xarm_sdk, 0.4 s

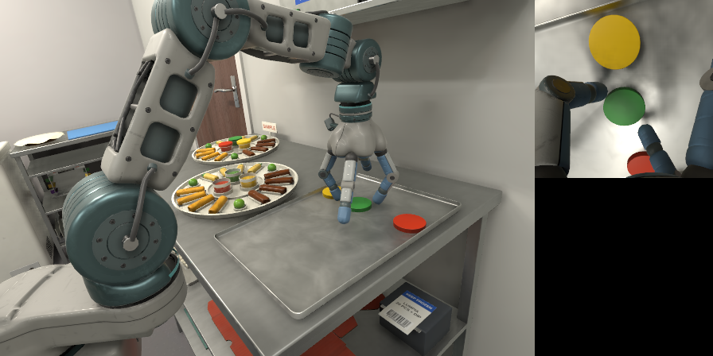R 633 -81 31, 0 0 -100, 50 -87 0, 59, tips 0 -39 158, 124 0 138, 0 39 158, -124 0 139. Base. Camera 187 -472 320, 48 80 -37, 82 -56 -14
arm.set_servo_cartesian([632.5, -81.1, 31.0, -179.8, 0.0, 30.1])
arm.set_gripper_position(314)
arm.move_thumb(0.0, -39.2, 157.7)
arm.move_index(124.0, 0.0, 138.1)
arm.move_middle(0.0, 39.1, 157.7)
arm.move_ring(-123.6, 0.0, 138.5)
base.move(0.0, 0.0, 0.0)

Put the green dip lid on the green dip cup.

arm.set_servo_cartesian([632.9, -81.1, 21.7, -179.8, 0.0, 30.1])
arm.set_gripper_position(318)
arm.move_thumb(0.0, -39.8, 157.7)
arm.move_index(123.5, 0.0, 138.5)
arm.move_middle(0.0, 39.6, 157.7)
arm.move_ring(-123.9, 0.0, 138.3)
base.move(0.1, 0.0, 0.0)
